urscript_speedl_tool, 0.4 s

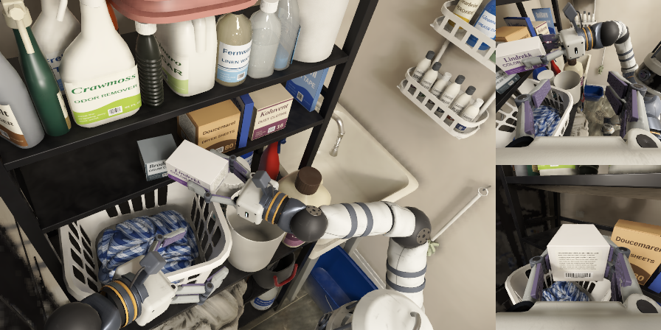R -6 640 486, -87 7 49, 49 -8 87, 68. L -8 630 298, 65 38 66, 70 5 -71, 94. Camera 1989, 10 78 62, 99 -12 0

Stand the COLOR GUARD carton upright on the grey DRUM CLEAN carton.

speedl(in_tool([0.022, 0.017, 0.197, -0.45, 0.03, 0.19]), a=5) # right
rq_move(128) # right
speedl(in_tool([0.000, 0.000, 0.000, 0.00, 0.00, 0.00]), a=5) # left
rq_move(55) # left
